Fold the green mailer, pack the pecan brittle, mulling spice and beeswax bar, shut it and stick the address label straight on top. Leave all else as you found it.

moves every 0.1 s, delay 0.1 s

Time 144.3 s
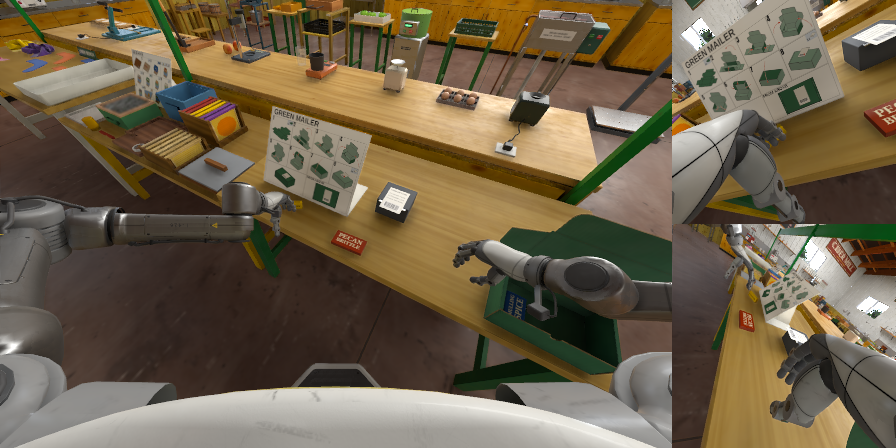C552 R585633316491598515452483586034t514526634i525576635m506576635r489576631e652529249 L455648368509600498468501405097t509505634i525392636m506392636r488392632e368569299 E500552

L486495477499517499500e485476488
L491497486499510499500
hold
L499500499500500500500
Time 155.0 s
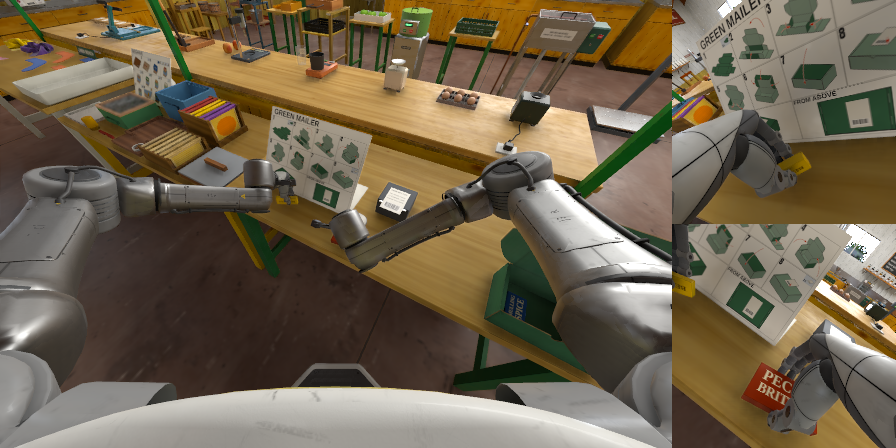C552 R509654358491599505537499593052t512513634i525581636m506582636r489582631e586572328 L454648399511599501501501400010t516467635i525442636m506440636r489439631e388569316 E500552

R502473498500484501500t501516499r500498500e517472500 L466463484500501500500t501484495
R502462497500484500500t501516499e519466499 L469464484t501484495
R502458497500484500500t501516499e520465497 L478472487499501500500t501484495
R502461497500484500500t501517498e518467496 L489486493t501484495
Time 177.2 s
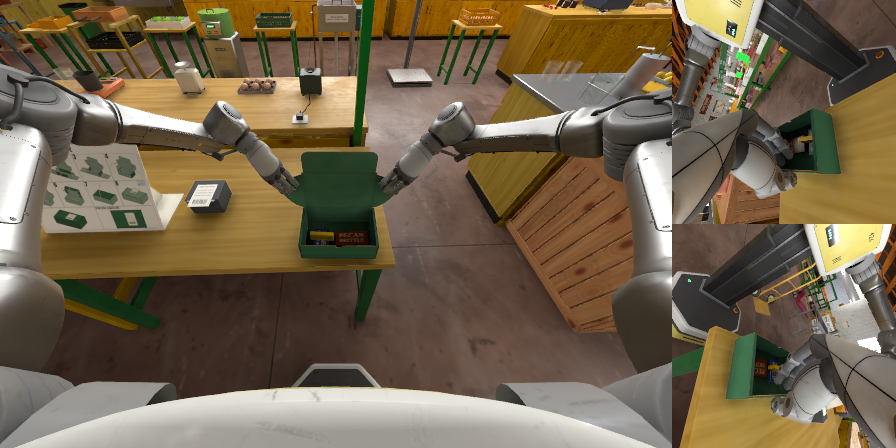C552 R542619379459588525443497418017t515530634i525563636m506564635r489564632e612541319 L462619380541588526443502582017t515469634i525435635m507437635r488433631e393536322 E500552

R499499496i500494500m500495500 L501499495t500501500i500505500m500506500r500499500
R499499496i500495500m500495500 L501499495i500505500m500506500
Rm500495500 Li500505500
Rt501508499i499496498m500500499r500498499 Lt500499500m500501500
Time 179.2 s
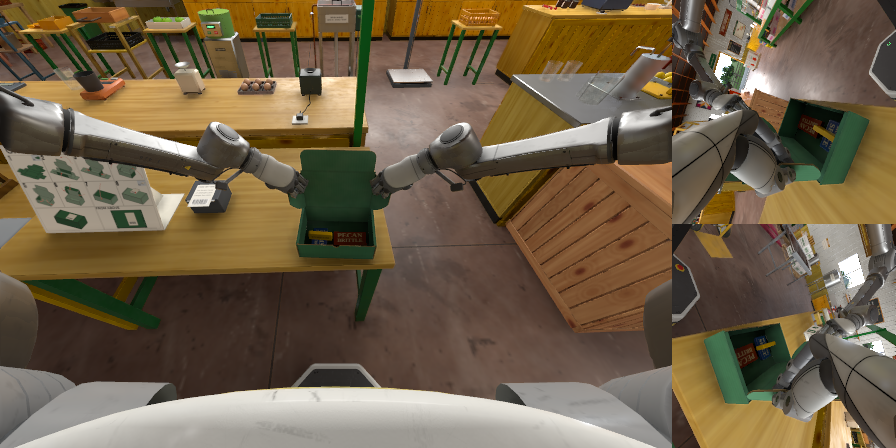C552 R535619372485588545405499470000t516536633i521549634m507555634r489561630e622531309 L468619373516588545405501531000t516463633i522450633m505446636r488437630e381528313 E500552

R490500495502519500500t502526490 L509500495502481500500t498477491
R489500495502519500500t501526490i498488494r500498500 L509500495502482500500t498477491i501510495
R489500495502518500500t501526490 L510500495502482500500t498478491r500501500
R489501495502518500500t501526490i498490495 L510500495502482500500t497478492
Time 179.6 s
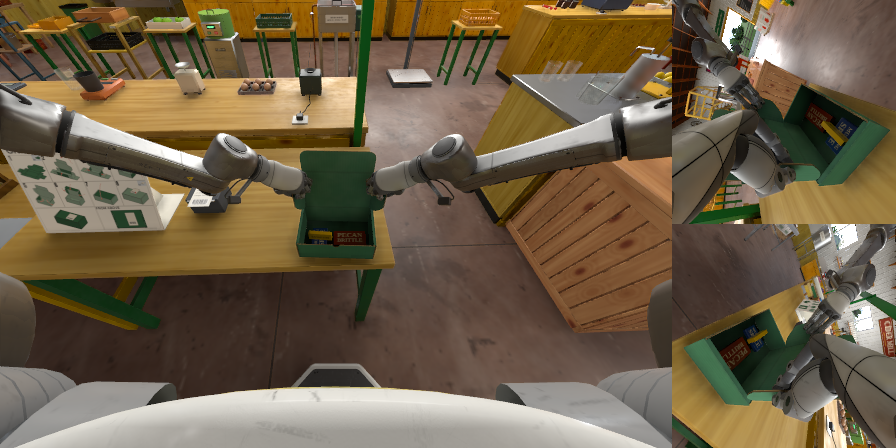C552 R532619371496587549400500493000t516536634i523548633m507554634r489561631e620527311 L471619372504587549400500508000t516463633i522450633m505446636r488437630e382526313 E500552

R490502494503518500500t501527489r500498499 L510501493503482500500t497477491i496507497
R491502493505517500500t501526490 L509502492505483500500t497477491
R493504491508515500500t501526490i498487494 L508504490508485499500t497477491i497508496
R494506489511514501500t501526490r500499500 L507506489511486499500t497476491i498511495m501512494
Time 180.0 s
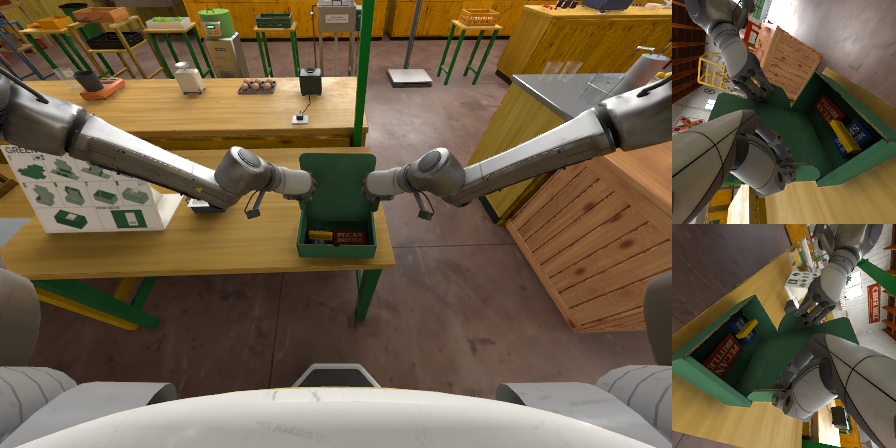C552 R529620369509585552402499519000t516536634i522549634m507554634r488560631e613522315 L475620370491585552402501483000t516463633i523450633m505446636r488438630e387525316 E500552

R495508488513512502500t501526490e498530509 L506508487513488499500t497476491
R496509488515509502500t501526490i497490495e503540507 L505510486515490499500t497476491i499511495m499511494
R499510488516504501500t501526489r500498499e505542504 L503513485517495499500t498472489i501508496m498507496
R500511488517499501500t501526490i497489495 L501515483518500499500t498472489
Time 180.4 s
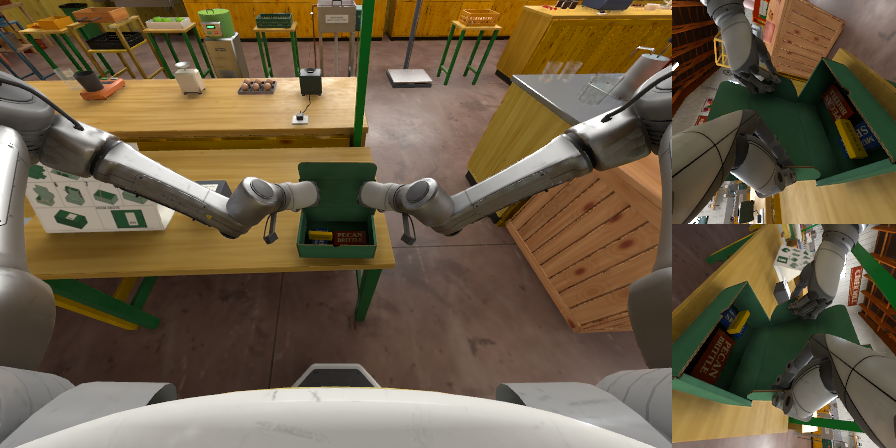C552 R527622365517574565407491535000t516536634i522548634m507555635r488561631e612536319 L477623365482574565407508465000t516465634i520452632m508449635r488438630e389540320 E500552

R501511488518495502500t501526490i499487493 L499518483518502499500t497473490
R501511488519494502500t500525490m499492496 L498519484517503500500t498473489
R502511489518494502500t500526490i497489494 L498519485516504501500t498473489m498507496
R502512489518495502500t500526490i498488494 L497519487515505502500t498473489
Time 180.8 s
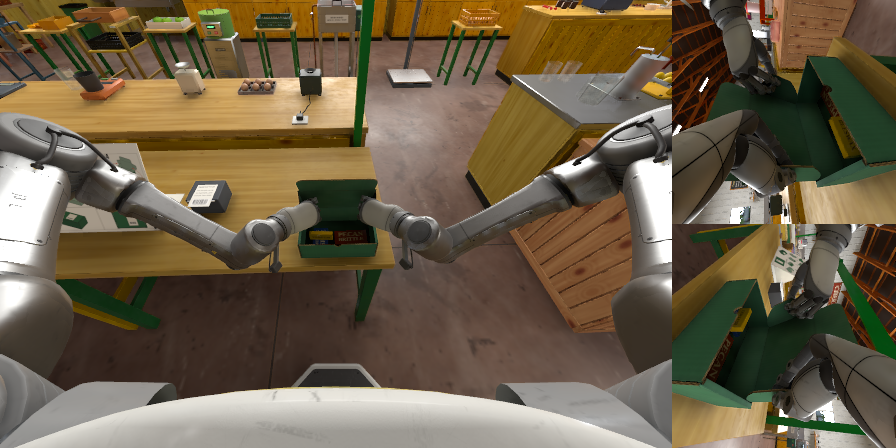C552 R527627361511555583405481525000t516536634i523548633m506555635r488561631e616552317 L476628360485556581406517471000t516465634i520452632m508449635r488438630e388556319 E500552

R502512490517494501500t500525490i497489495e506536491 L497519489513506503500t497473490
R502513490517493499500t500525490e505533491 L496518491512507505500t497474490
R503513491517492499500t500525490i497488494e502526494 L496517493510509507500t497474490i502510495e495517493
R503513492517492499500t500525490 L495515494509511510500t497474490e491510492
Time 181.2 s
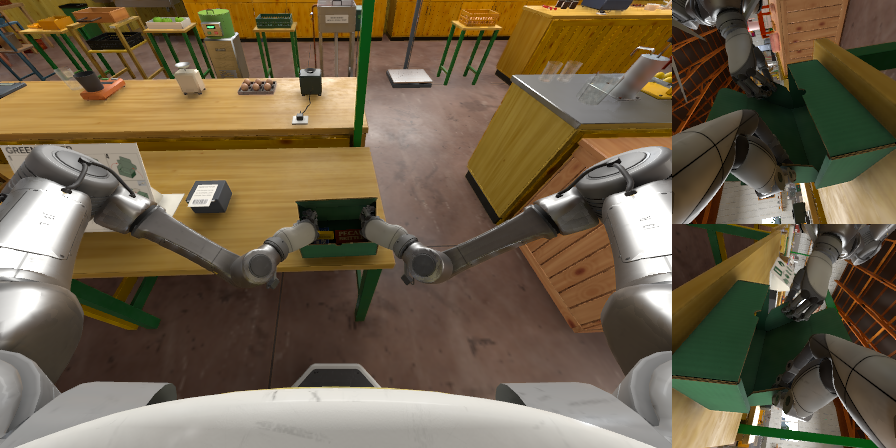C552 R528631358502534594403477511000t516536634i524548634m506555635r488561631e617564313 L475634356490539591403516482000t516464633i519451633m507448635r488438630e387565318 E500552

R503512493515491497500t500525490e501517495 L493513496507512512500t496474490e490502492
R504511494513490494500t500524490e505513492 L493511497505512513500t496474491e490498493
R506512495512489492500t500524491m499491495e505506494 L494508498503508510500t496475490e492498495
R507511496511488491500t499522491i495486493 L495505499501504505500t496477491m498509495e496499497
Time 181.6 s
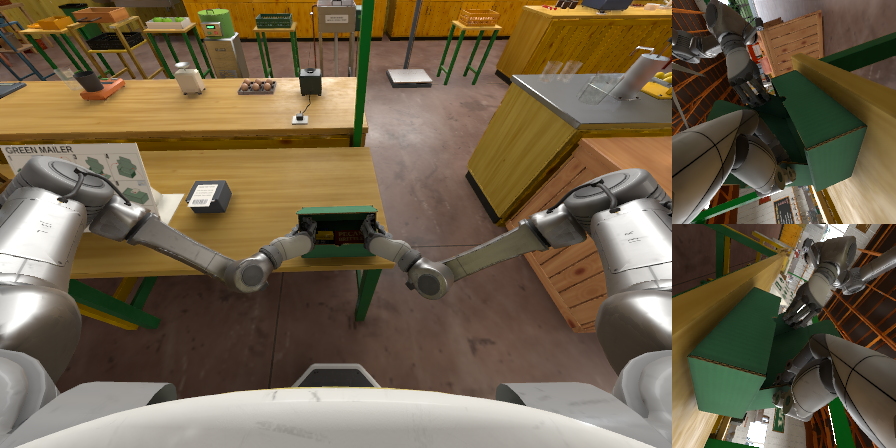C552 R528635355490514599402481493000t517538633i525550634m506555635r488561631e619570311 L474637355500530596400502499000t517462633i519449633m507448635r488438630e384565315 E500552

R507509498509488489500t499521492i495484492e502493500 Lt496478491m498509495
R507507499508489488500t499520492i494483491m500490494r500499500e507491497 Lt495478491i502515493
R507505500505493491500t498520492i494482491r500498499e506493497 Lt495479492
Rt498519492i495480490m500491494e503498498 Lt494479492i501517492m501511495
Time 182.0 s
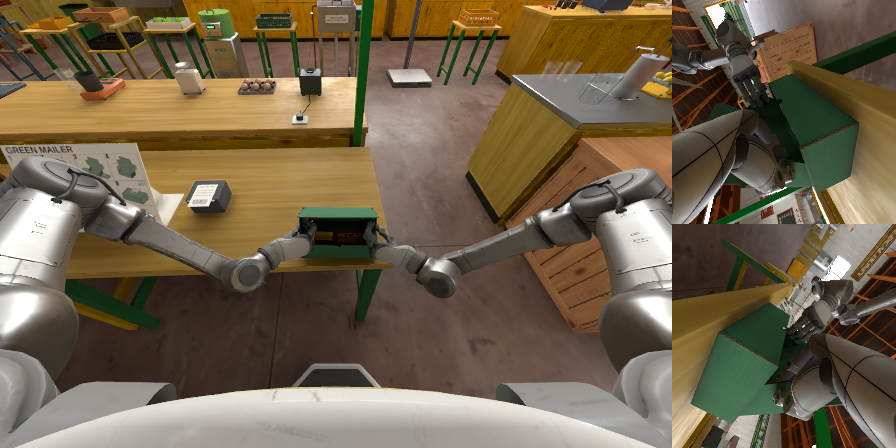C552 R529638354475503597403497475000t517540632i525553635m506555635r488559630e620567311 L474638354501529596400500501000t517460633i521447634m505446636r488438630e384565315 E500552

R504503500500500498500t498518493 Lt494480492m501511494
Rt498519492i494479489 Lt494480492
R504502500t498518493i495478489 L500499499500500500500t494480492m497510495
Rt498518493 Lt495480492m497509496
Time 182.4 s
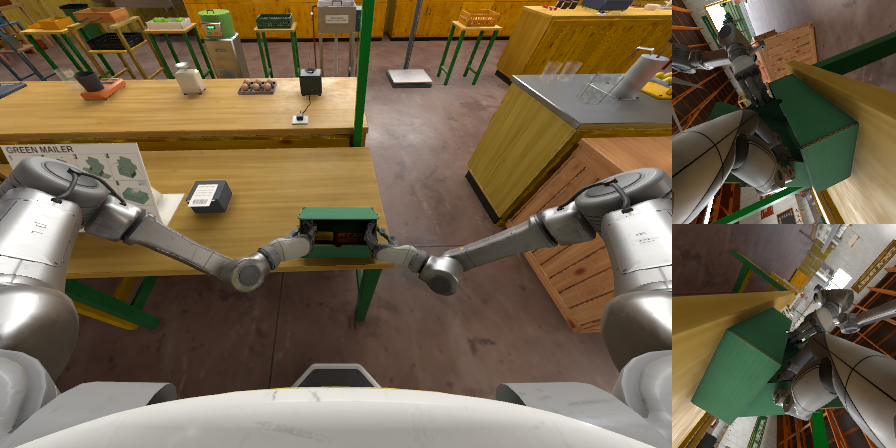C552 R529638354473503596404499473000t517540632i524553635m506555635r488558630e620567311 L474638354501529596400500501000t517461633i523447634m509447636r488438630e384565315 E500552

Rt498518493 L499500500t495479491m497509495
Rt498519493 Lt495479492
Rt498518493 L500499499500500500500t495479492m499510495
Rt497518493 L500499499t494479491
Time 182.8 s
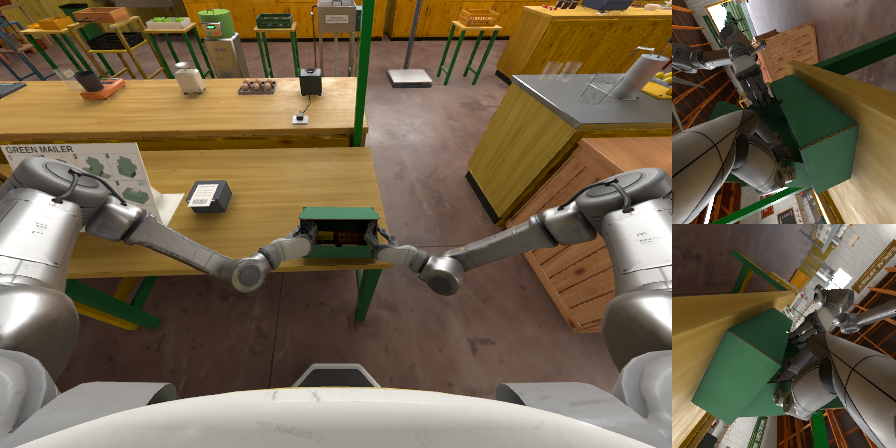C552 R530638354474503596404499474000t517540633i524553635m506554635r488558630e621567310 L475638354502529596400501502000t517461633i523448634m506447636r488438630e384566315 E500552

Rt497519492 Lt494479491
Rt497519492 Lt495479491m498509495
Rt497519492 Lt495479491i497517491
Rt497519493 Lt497488496i499509496m499505498
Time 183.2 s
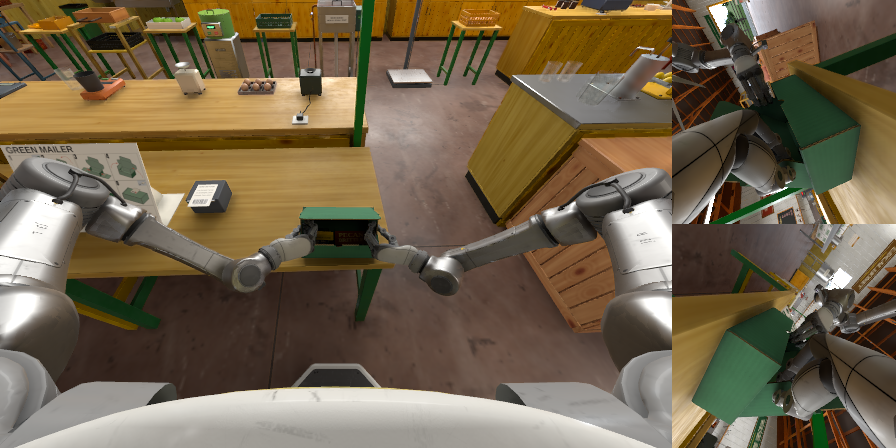C552 R530638354474503596404499474000t517539633i524552635m506554635r488557630e621567310 L475637354502529596400502502000t517461633i523448634m507447636r488438630e384566315 E500552

Rt497519493 Lt500499500i499501500m501501500
Rt497518493m500493496 Lt500501500i499499500m501500500r500499500
Rt497519493 Lm501499500
Rt497519493 Lt500501500i500500499m500500499r500498500
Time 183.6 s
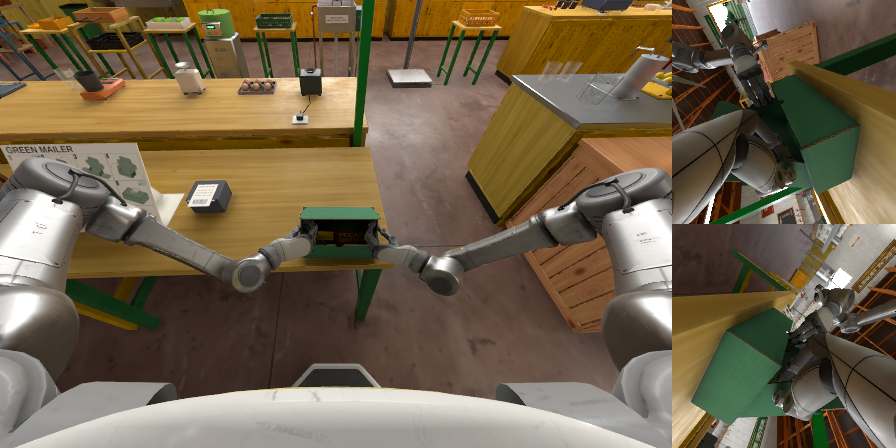C552 R530638354474503596404499474000t517539633i524552635m507554634r488557630e621567310 L475637354502529596400502501001t516463633i523446635m508445637r488438630e384566315 E500552

Rt497519493 Lt500501500i500500499m500500499r500498500
Rt497519493i495479489 Lt499504500i499497499m500497499r500495500
Rt497519493 Lt499508500i500488499m499491498r500491501
Rt497520492 Li501485500m499487499r500491501
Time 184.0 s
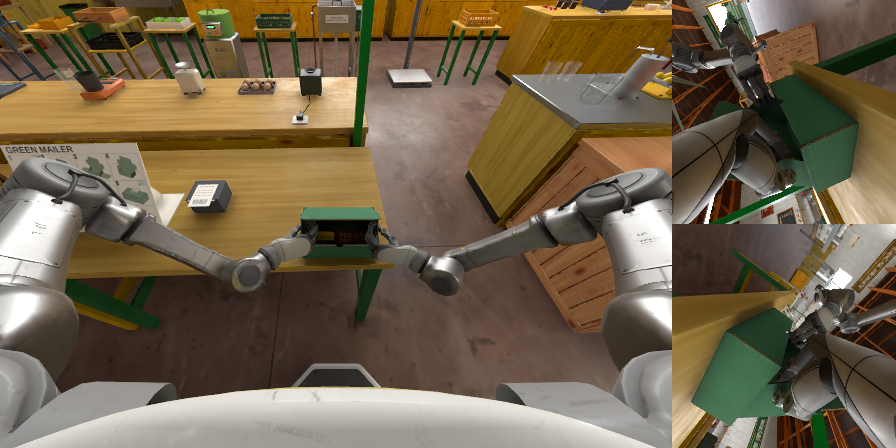C552 R530639354474503596403499474000t517538633i524551635m507553634r488557630e621567310 L475638354502529596400501501011t516467633i523441634m508440636r488432630e384566315 E500552

Rt497520492 Lt499504501m498489500r500495501
Rt497520492i495479489 Lt500500501i501497501m499496500
Rt497520492 Lr500501500
Rt497520492 Lt500497500i501502501r500502500
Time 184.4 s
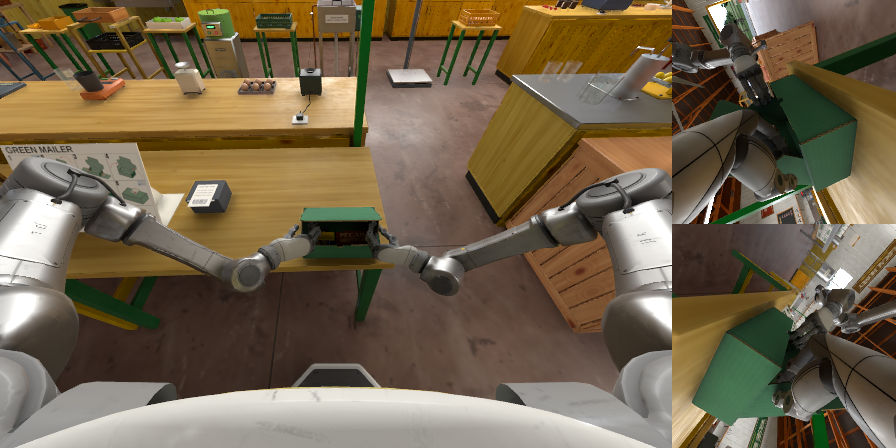C552 R530639354474503596403499474000t517538633i524551635m507553634r488557630e621567310 L475638354502529596400501502024t515470634i524431635m507431635r488427631e383565315 E500552

Rt497520492m499495496 Lr500503500
Rt497520492m499495497 Lr500503500
Rt497521492 Lt500499500
Rt497521492
Rt497521493
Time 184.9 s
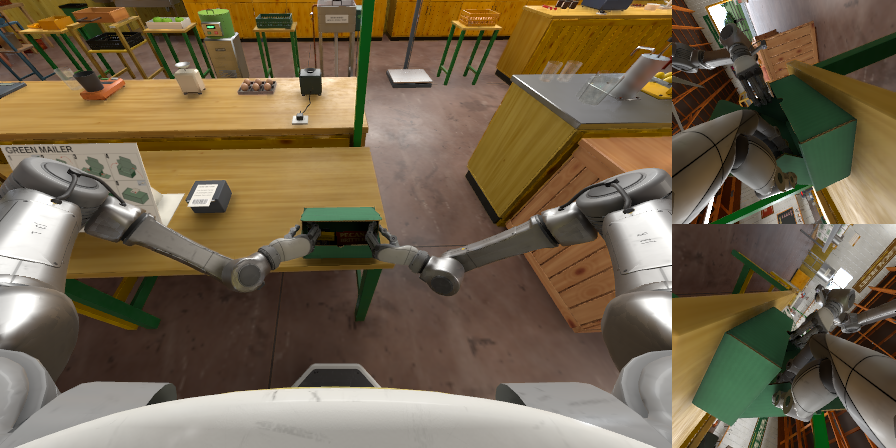C552 R530639354474504597403499474000t516537633i524551635m506553634r488557630e621567310 L475638354502529596400501502021t516468634i525431636m507431635r488431631e383565315 E500552

Rt497520493
Rt497521493
Rt497521492m500496497 L499499496500500501500
Rt496521492 L497498488500499502500
Rt496521492 L495496481
Rt496520493 L493494478e486505488
Rt496520493 L489492479e481504483
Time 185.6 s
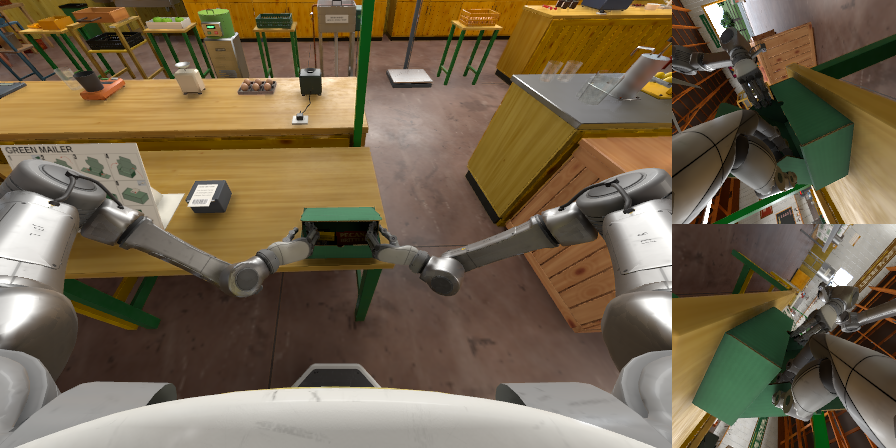C552 R530639354474504597403499474000t516538633i524551635m507553634r488557630e621567310 L473637349501529596400499501021t516468634i525431636m507431635r488431631e380567312 E500552

Rt496520493m499496498 L484492482
Rt496520493 L483492488m500503499
Rt496518493 L487495494i499507498m499507498
Rt495516494i495479489m499493496 Li498512497m499512497r500505499
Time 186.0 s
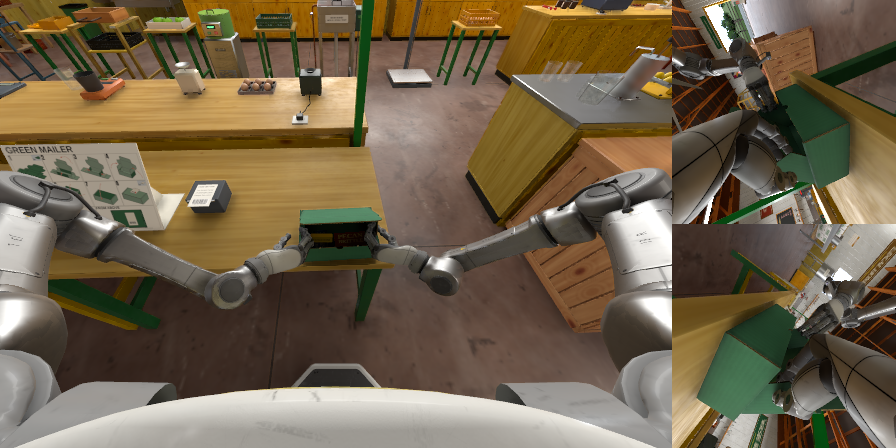C552 R529638354473503596404499473000t517540633i525554636m507555635r488557630e620567310 L468634343501530596400499501030t516468634i526422637m507421638r489426632e374566307 E500552

Rt495515494 Li498515497m499515496r500507499
Rt502521491i496483493 Li498516496m499517495r500508498
Rt502521491 L489496497500499499500t499504500i498513496m499513495r500504498
Rt502520491 L474489493499497498500t499508500i498509496m499509495r500499498
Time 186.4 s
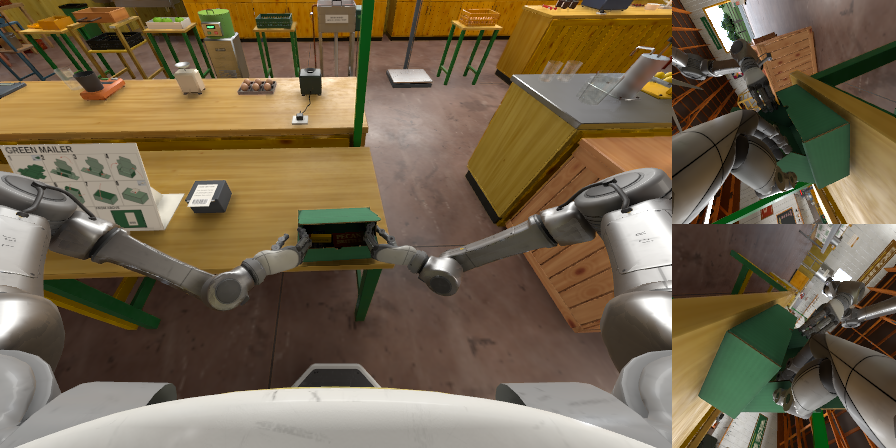C552 R529638354473503596404499473000t517543632i526556636m506557636r488559630e620567310 L468633342501529596400499502030t515469634i526422637m507422638r488426632e373565306 E500552

Rt501519491 L460485490496494495500t498510500i498505496m499505495r501497498e471476473
Rt501517492 L452486489494490491500t498511500i498507496m499507494r501497497e467475466
Rt500513494r500496499 L453489492492487489500t498511500i497511497m498512494r500501497e470479465
Rt500513494 L464490496492486488500t498511499i500489501m496526495r500490500e478485472
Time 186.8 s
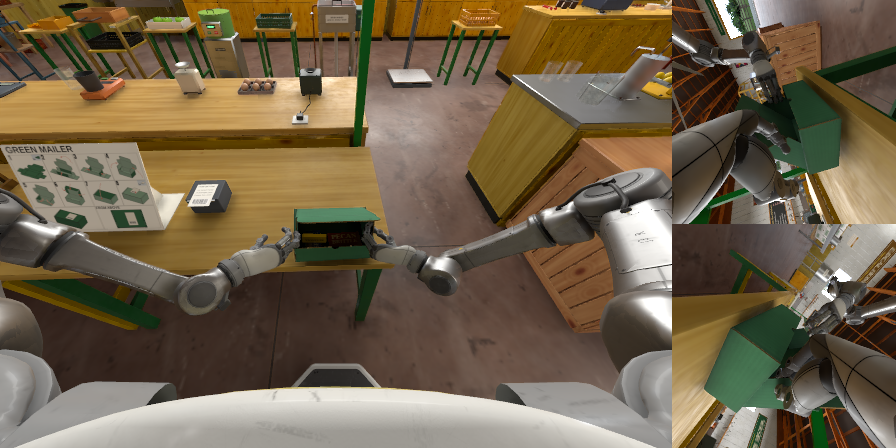C552 R528638354473503596404499473000t519548630i527562638m507561637r488561631e620568311 L455629339496536593400507493061t514480634i524424633m511382636r489418630e366559298 E500552

Rt500512494 L474489503491486487500t498510499i501484502m494538498r499489501e487487481
Rt501514493m499488494r501496499 L486486511491486487500i501487502m493539499
Rt502519492i495484494m500492496 L503483518491487487500m499500501
Rt502519491r500498499 L513480523491487488500m500493503
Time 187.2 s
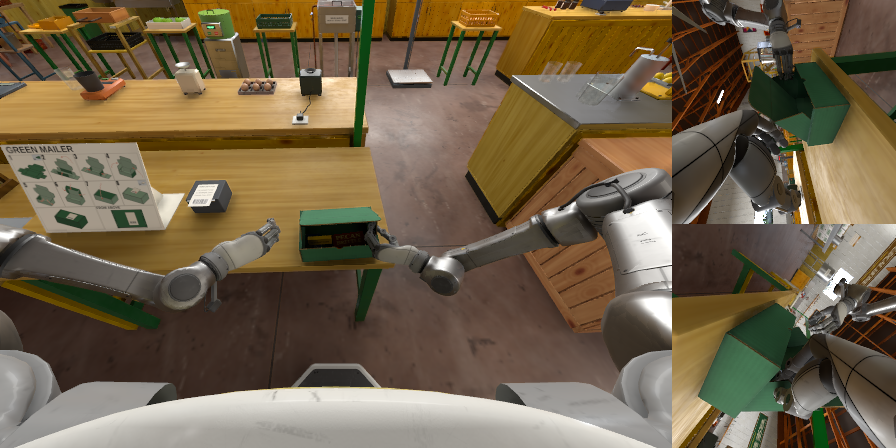C552 R531639355474503597403500474000t518544631i526557636m506558636r489559631e621567310 L447625343486552584407522471065t512492634i525407636m505415633r488406631e360552291 E500552

Rt502519491 L519477527491487489500m501492502
Rt502519491 L525475531491487490500e520492529
Rt502520491m499493496 L530474532491487490500e527491535
Rt502520491e498499502 L532475531491487490500e529490535
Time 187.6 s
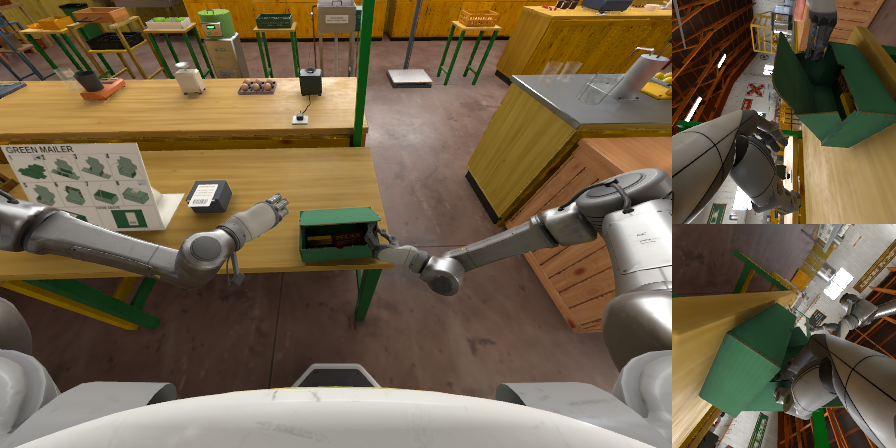C552 R531639354474503597403500474000t518544631i524557637m507558636r488559631e621568310 L454617353480564574417529453069t512492634i525406636m506407635r488406631e364551298 E500552

Rt502520491 L532477528491487489500e530491533
Rt502520491e499501501 L532478523491488489500e531490530
Rt502520491 L531479518491488490500
Rt502520491 L531482514491487490500
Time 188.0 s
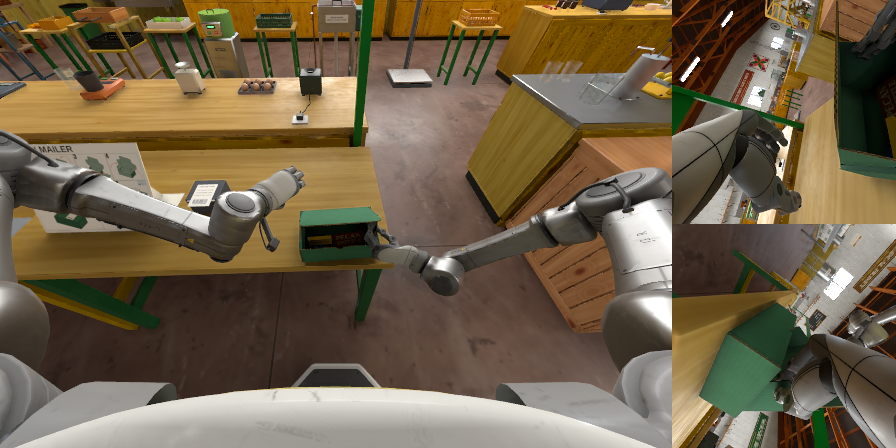C552 R531639354474503597403500474000t518544631i524557637m507558636r488560631e621567310 L468608364479578559434533432069t512492634i525406636m506407635r488406631e379545313 E500552

Rt502520491 L530484510491487490500
Rt502520491 L529486507491487490500e530493522
Rt502520491i497485494 L528487504491487490500
Rt502521491 L528489501492487490500
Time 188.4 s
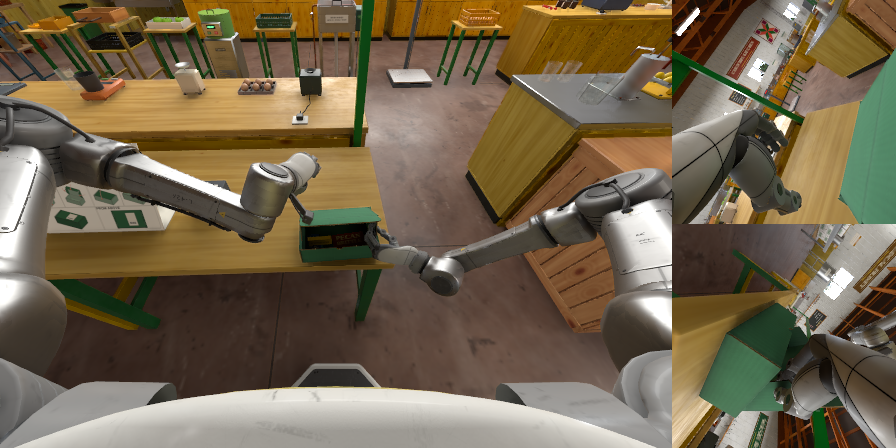C552 R530640354474503597403500474000t518544631i524557637m507558636r488560631e620568310 L479604367481587545451531419069t512492634i525406636m506407635r488406631e388544320 E500552

Rt502520491i498485494m499493497 L528492498491487491500
Rt502519492 L527492496491487490500e529500514
Rt502519492 L527493493491487490500e528499513
Rt502520491i496486495 L526495491491487490500
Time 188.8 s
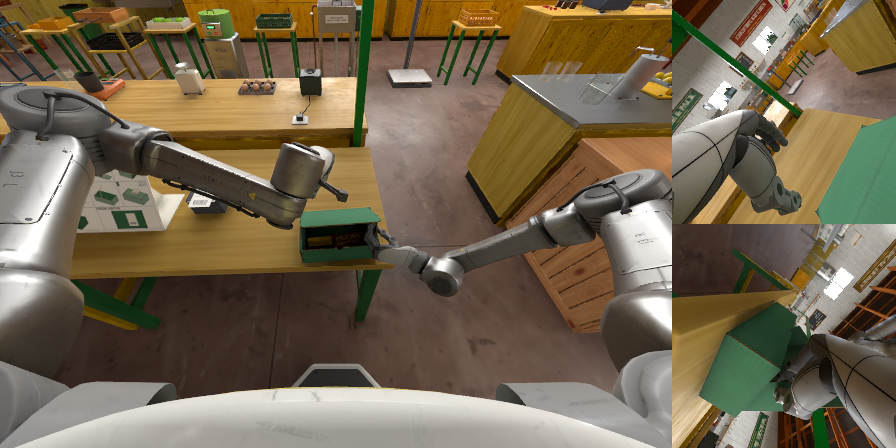C552 R530639354475503597403499475000t518544631i526557636m506557636r488559631e620568310 L492601366487595528474524406069t512492634i525406636m506407635r488406631e403543328 E500552

Rt502520491i496487495 L527497490491487490500
Rt502521491 L526501488491487490500
Rt502522490 L523507484492489491500
Rt502521490 L517513481494492494500
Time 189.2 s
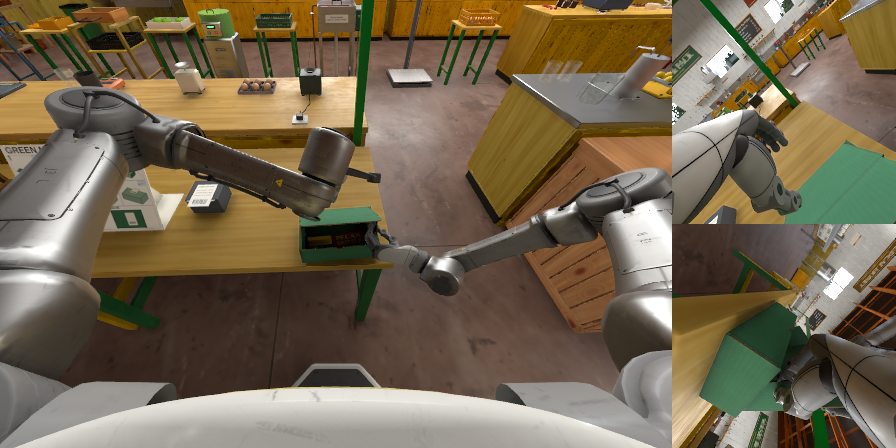C552 R530639354474503597403499474000t518544631i526557636m506558637r488559631e620567310 L503601360497599513494513401069t512492634i525406636m506407635r488406631e413547332 E500552

Rt502521491m500494497 L510514483497495496500
Rt502521491 L504508490499497498500
Rt502521490
Rt502521490
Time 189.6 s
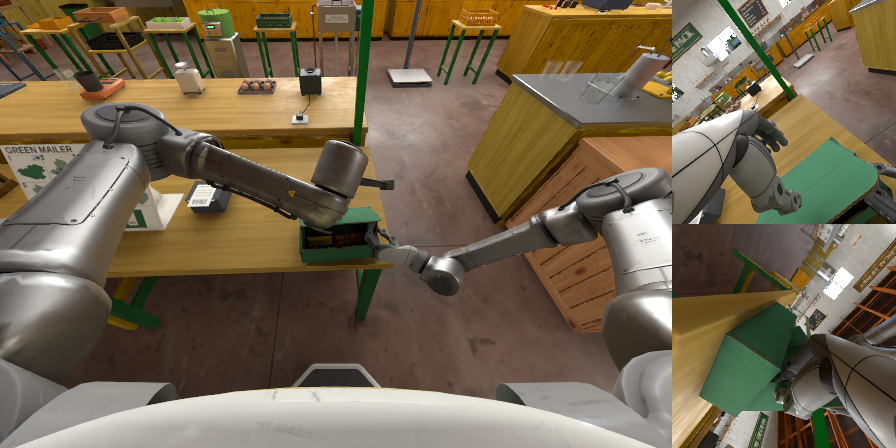C552 R530639354474503597403499474000t518544631i526557636m507558637r488559631e620567310 L506605356500599511500511401069t512492634i525406636m506407635r488406631e417552333 E500552

Rt502521490
Rt502521491
Rt502521491
Rt502521491 L499502496500498500500
Rt503521490i497487496 L500504492500495500500e508501502
Rt503522490 L501506490500494500500e509505502
Rt503523489i497488496 L501505490500494500500e511505502
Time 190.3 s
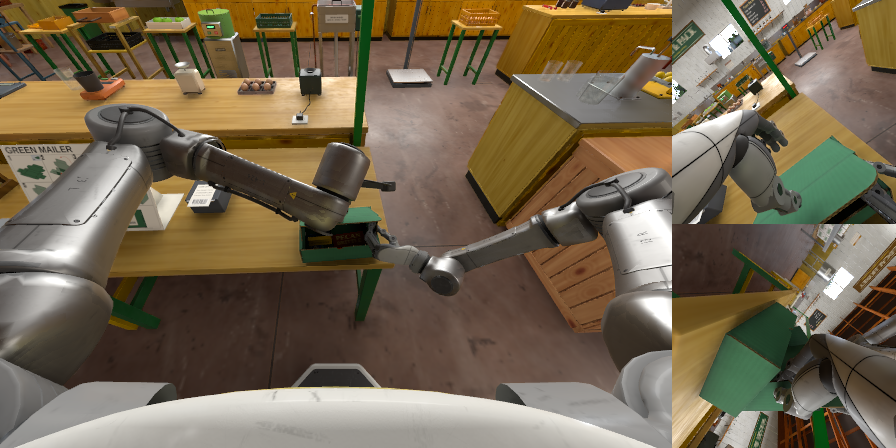C552 R531638354474503597403500474000t518544631i526557637m507558637r488560631e621567310 L506606354500599511504511401069t512492634i525406636m506407635r488406631e419552333 E500552

Rt503522489 L500504493500495500500e506506501
Rt503522489
Rt503521489m499492496
Rt503521489
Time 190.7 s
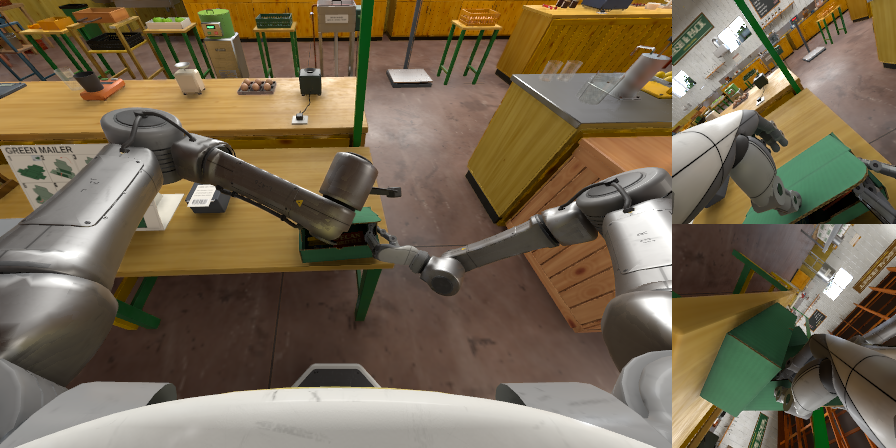C552 R530639354474503597403500474000t518545631i526558637m507559637r488560631e620567310 L506608352499599511510511401069t512492634i525406636m506407635r488406631e421554334 E500552

Rt503521489
Rt503521489
Rt501512495i498493498m500496498r500499500
Rt500501500i500499500m500499500r500499500
Rt500499500i500501500m500501500r500501500
hold
Rt500500499i500502500m500501499r500502500
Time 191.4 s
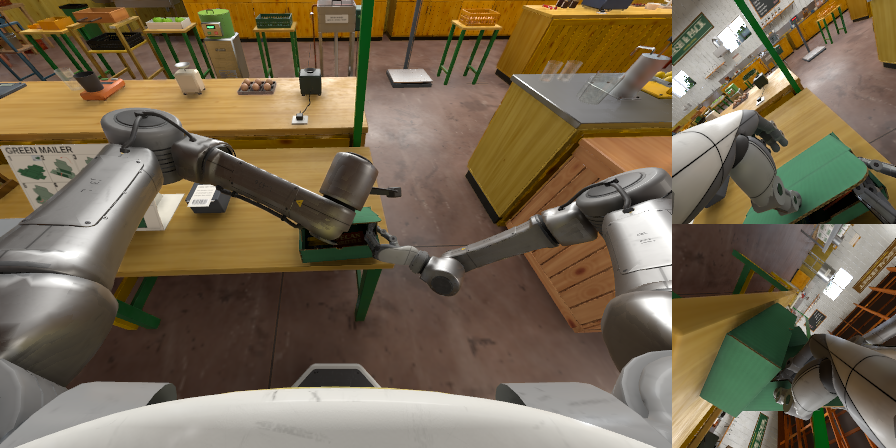C552 R530639354474503597403500474000t518543631i526558637m507559637r488561631e620567310 L506608352499599510510510401069t512492633i525406636m506407635r488406631e421554334 E500552

Rm500502500r500502500
Rt500497500i500509501m500505500r500505500 Lt500500501
Rt498489502i500513498m500510499r500508500
Rt497485503i500516496m500508499r500506500
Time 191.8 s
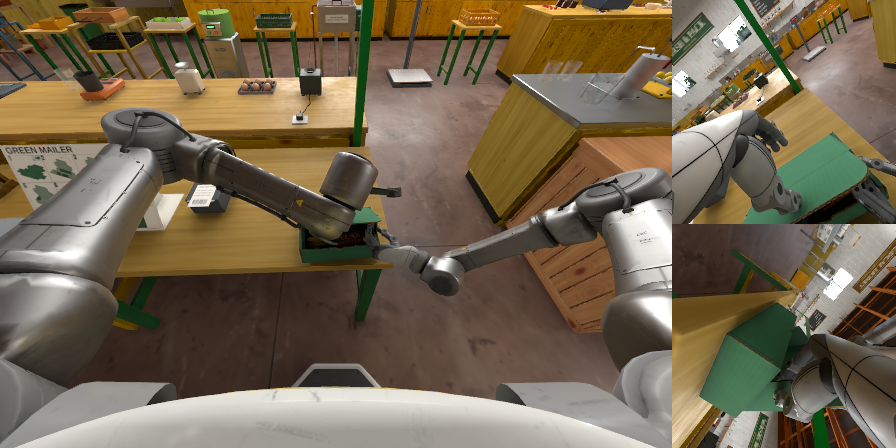C552 R530639354474503597403500474010t517538631i525564638m507565636r488566631e620567310 L506608352499599510510510401069t512492634i525406636m506407635r488406631e421554334 E500552

Rt498490503i499508497m500504499
Rt499497502i500501500
Rt500502501
Ri500497500
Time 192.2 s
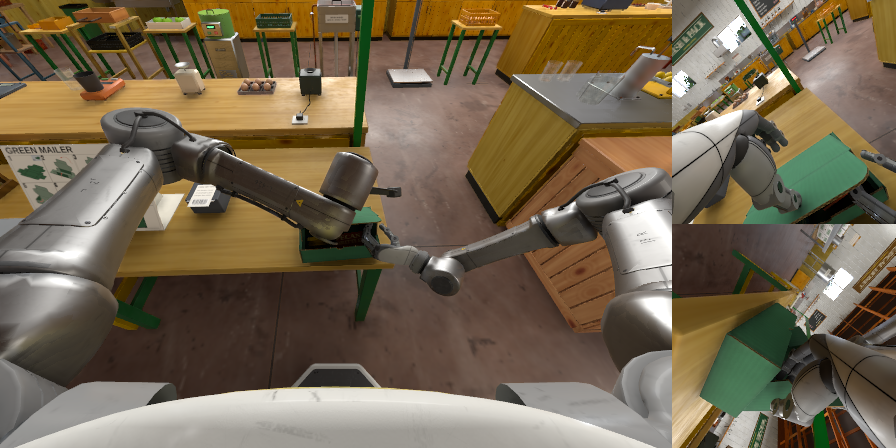C552 R530639354474503597403500474024t515529634i525570635m507569635r488569631e620567310 L506608352499599510510510401069t512491634i525406636m506407635r488406631e421554334 E500552

Rt500503500 Lt500501499
Rt500503500
hold
hold
hold
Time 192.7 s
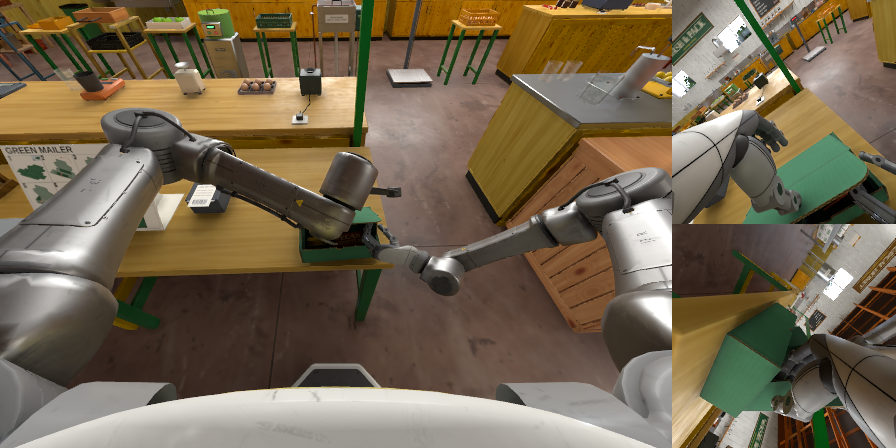C552 R530639354474503597403500474020t516533634i525569635m507569635r488569631e620567310 L506608352499599510510510401069t512492634i525406636m506407635r488406631e421554334 E500552

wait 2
R500499495
R503498486
R506498478
R509497476 Lt500501501
R514497479
